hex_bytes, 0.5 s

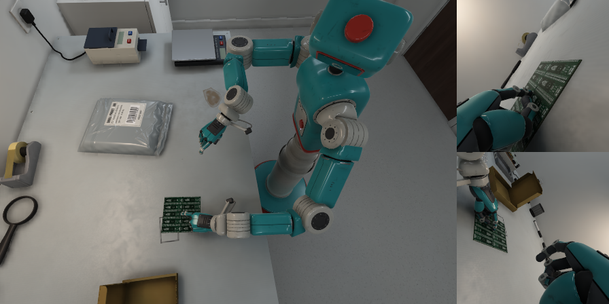R -35 575 318, -30 94 -18, -60 -33 -73, 34, tips 10 0 73, 10 61 74, 4 29 49, -6 27 44, -14 26 40. L -71 698 139, -35 94 6, 92 35 -14, 0, tips 22 -52 61, 20 -75 79, 4 -27 42, -7 -25 39, -15 -25 36. Camera 687, 4 88 47, 100 -4 0

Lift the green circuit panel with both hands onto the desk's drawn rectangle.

7FE80780880080080074880080080080080080080080080080080080080080080061A6BD7FE800800800FFF7F480480F7F9819800800800800800800800800800800
